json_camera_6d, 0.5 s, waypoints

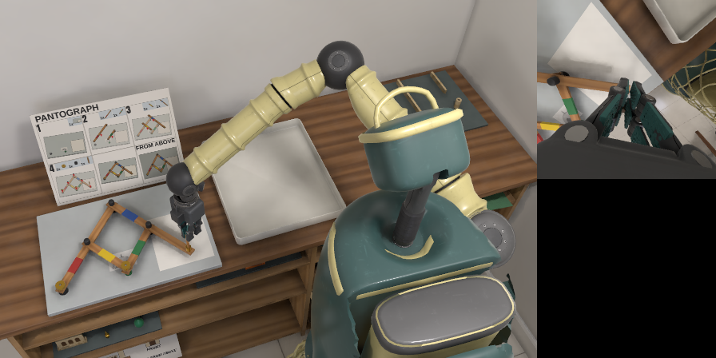R -220 147 1646, -2 63 77, 76 51 -40, 6. Base. Camera 1497, 1 -63 -78
{"arm": {"position": [-0.220, 0.147, 1.646], "rotation": [0.649, -0.582, 0.490, 0.761, 0.510, -0.401], "gripper": 0.006}, "base": [0.000, 0.000, 0.000]}

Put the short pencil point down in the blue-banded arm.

{"arm": {"position": [-0.220, 0.151, 1.650], "rotation": [0.649, -0.582, 0.490, 0.761, 0.511, -0.401], "gripper": 0.000}, "base": [0.000, 0.000, 0.000]}
